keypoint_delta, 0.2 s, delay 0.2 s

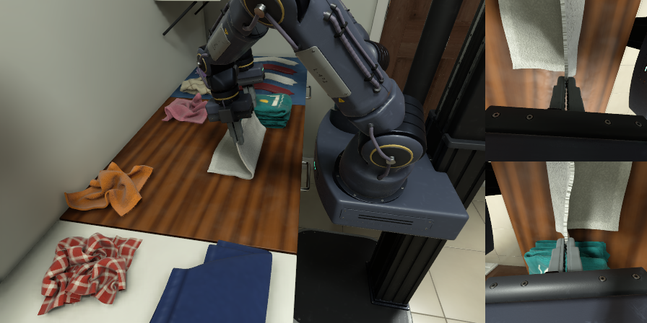R 20 433 884, 20 98 -5, -96 21 20, 3. L -22 433 666, 20 98 -4, 96 -20 -20, 3. Base. Camera 1349, -2 61 80, 100 3 0

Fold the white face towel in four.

R438535512534486494544490491 L439535514533486492543491490 B500500500
